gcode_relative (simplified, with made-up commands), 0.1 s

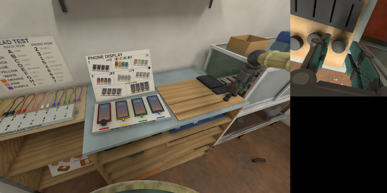R 781 -629 902, 0 0 -100, 32 -95 0, 43. Base. Camera 135 -1 1391, 76 1 -65, 1 -100 0

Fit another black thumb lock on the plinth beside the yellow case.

G91 G1 X0.0 Y0.1 Z-6.3
